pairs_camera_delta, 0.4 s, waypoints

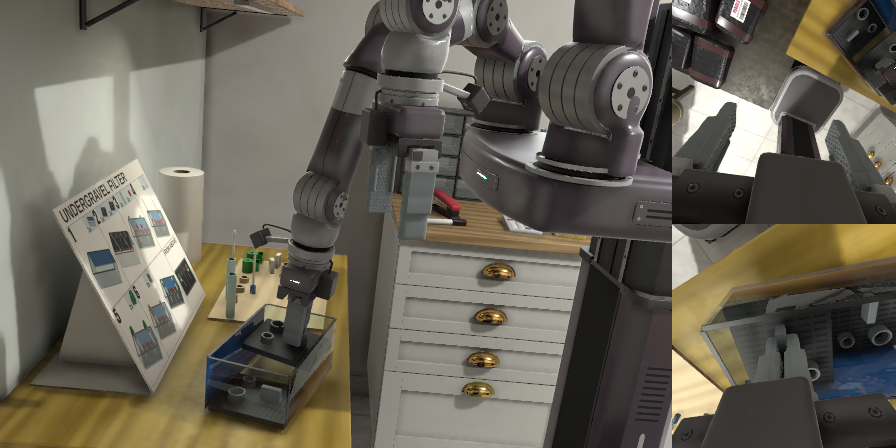R -64 170 1014, -19 93 31, -29 25 -92, 8. L 66 -11 735, -9 96 28, -27 -29 92, 94. Base. Camera 519, 9 -96 -28

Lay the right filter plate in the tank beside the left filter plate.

R: position x=-5 y=+28 z=+12 rotation rx=-2.3 ry=+1.3 rz=-5.3 grip=-8 | L: position x=+0 y=+0 z=+0 | base forward=+0 left=+0 turn_left=+0.0
